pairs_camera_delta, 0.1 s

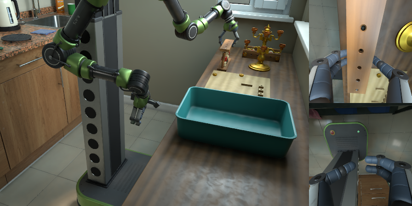R -73 82 1209, -15 86 49, -29 43 -85, 19, tips 0 -19 130, 12 18 131, -12 17 130. L 478 -384 1786, -5 89 46, 93 20 -30, 51, tips 0 33 144, 12 -35 146, -12 -35 146. Base. Camera 1376, 3 -89 -46

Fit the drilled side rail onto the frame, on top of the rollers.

R: position x=+0 y=+0 z=+0 rotation rx=+0.0 ry=+0.0 rz=+0.0 grip=+1 thumb thumb_x=+0 thumb_y=+0 thumb_z=+0 index index_x=+0 index_y=+0 index_z=-1 middle middle_x=+0 middle_y=+0 middle_z=+0 | L: position x=+0 y=+5 z=+3 rotation rx=+0.1 ry=+0.2 rz=+0.0 grip=-15 thumb thumb_x=+0 thumb_y=-33 thumb_z=-12 index index_x=+0 index_y=+31 index_z=-10 middle middle_x=+0 middle_y=+31 middle_z=-9 | base forward=+0 left=+0 turn_left=+0.0
